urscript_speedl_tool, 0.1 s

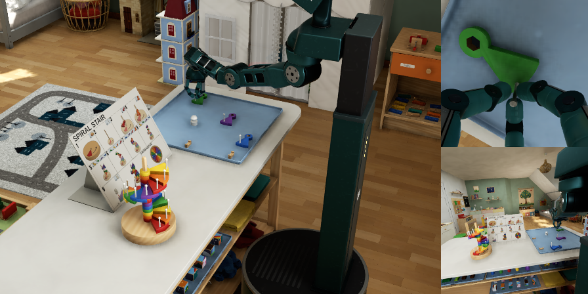R -103 1278 2542, -8 99 11, -31 8 -95, 7, tips 0 -13 152, 10 6 153, -10 6 153. Base. Camera 1327, 0 52 85, 100 -1 0

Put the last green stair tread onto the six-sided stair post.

speedl(in_tool([-0.004, 0.000, -0.031, 0.00, 0.00, 0.00]), a=5)
rq_move(255)
set_thumb([0.000, 0.025, 0.000])
set_index([-0.015, -0.009, -0.009])
set_middle([0.015, -0.009, -0.009])
set_base([0.000, 0.000, 0.00])
